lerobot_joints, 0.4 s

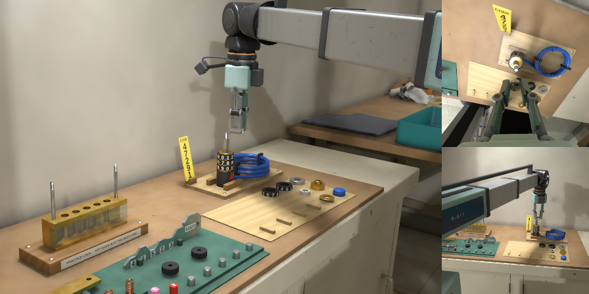R joints 24 92 182 181 0 -92 -42, 802 -334 156, 0 0 -100, 31 -95 0, 21. Torso joints 600. Base. Camera 159 579 412, 58 -77 -27, -79 -61 4
{"j1.pos": 23.9, "j2.pos": 91.8, "j3.pos": 182.4, "j4.pos": 180.9, "j5.pos": -0.1, "j6.pos": -91.9, "j7.pos": -42.0, "grip.pos": 22, "t1.pos": 599.6, "forward.pos": 0.0, "left.pos": 0.0, "turn_left.pos": 0.0}

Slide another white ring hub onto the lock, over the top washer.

{"j1.pos": 22.7, "j2.pos": 91.9, "j3.pos": 193.5, "j4.pos": 192.0, "j5.pos": -0.1, "j6.pos": -91.9, "j7.pos": -40.9, "grip.pos": 14, "t1.pos": 599.7, "forward.pos": 0.0, "left.pos": 0.0, "turn_left.pos": 0.0}
